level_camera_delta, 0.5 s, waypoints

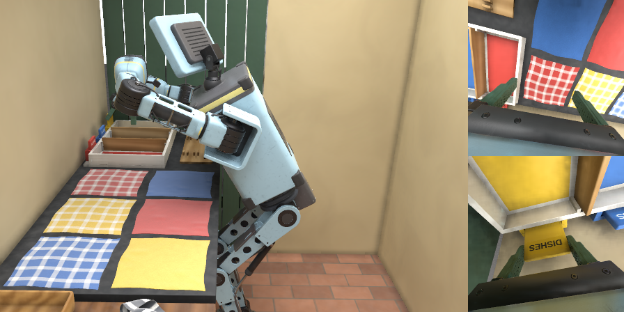R -626 657 2226, -54 84 -2, 3 -1 -100, 79. L -371 503 1690, 0 100 0, 2 0 -100, 110. Base. Camera 1569, 1 36 93, 100 -3 0

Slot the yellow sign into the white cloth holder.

R500513500500500500490 L500500500 B500500500
